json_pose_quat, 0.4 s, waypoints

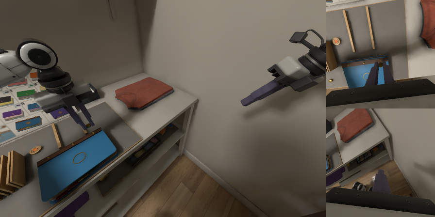R 458 -343 187, 31 33 -89, 10 -94 -31, 0. L 458 273 108, 0 0 -100, 66 -75 0, 16. Base. Camera 154 -6 439, 75 -5 -66, -7 -100 0
{"right": {"position": [0.458, -0.343, 0.187], "rotation": [0.165, -0.973, -0.023, -0.162], "gripper": 0.000}, "left": {"position": [0.458, 0.273, 0.108], "rotation": [0.001, 0.936, 0.351, 0.001], "gripper": 0.016}, "base": [0.000, 0.000, 0.000]}

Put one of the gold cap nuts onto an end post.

{"right": {"position": [0.457, -0.343, 0.186]}, "left": {"position": [0.458, 0.273, 0.106], "rotation": [0.002, 0.936, 0.351, 0.001], "gripper": 0.000}}
